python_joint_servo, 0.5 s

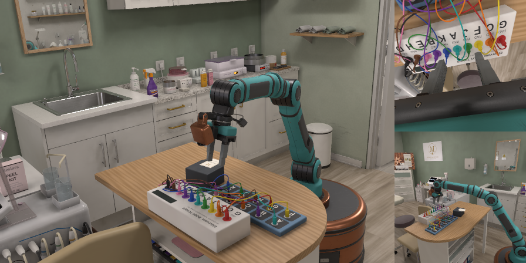R joints -13 28 54 -4 84 17, 959 184 218, 25 -2 -97, 8 100 0, 50. Base. Camera 1858 1048 740, -65 -69 -32, -71 70 -6
arm.servo_j([-0.220, 0.492, 0.944, -0.073, 1.457, 0.304])
arm.gripper.move(0.050)
base.move(0.000, 0.000, 0.000)

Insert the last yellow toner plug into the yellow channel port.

arm.servo_j([-0.216, 0.504, 0.918, -0.065, 1.499, 0.303])
